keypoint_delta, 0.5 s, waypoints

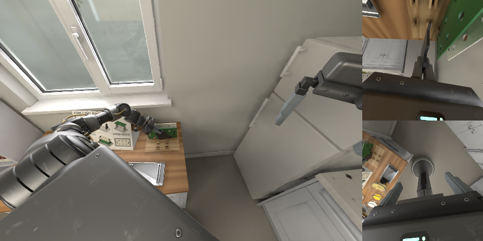R 254 174 141, 0 100 0, 83 0 -57, 110. L -150 658 533, 69 73 4, 6 -11 99, 6. Base. Head 34 46. Camera 838, 0 72 70, 100 0 0

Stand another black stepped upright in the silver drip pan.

R501500499501500501501500501 L477514501542450459534454473 B500500500 E500500
